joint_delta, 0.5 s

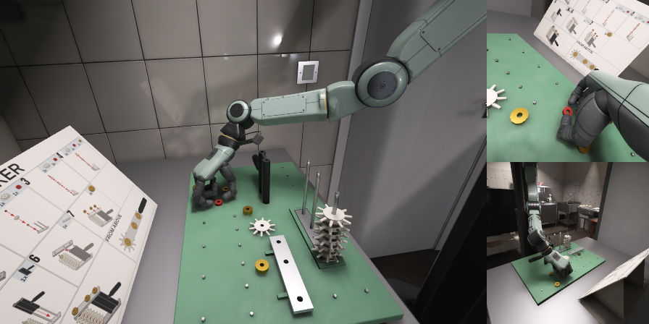R joints 16 33 48 37 -65 -52, 717 -43 20, -10 18 -98, 88 48 0, 14, tips 22 33 128, 23 79 130, 8 52 89, -13 49 79. Torso joints 816. Base. Camera 631 481 422, 2 -89 -46, -100 0 -4

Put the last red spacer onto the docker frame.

R500503488502509494497t500503500i500497501m500501500r500500501 B500500500
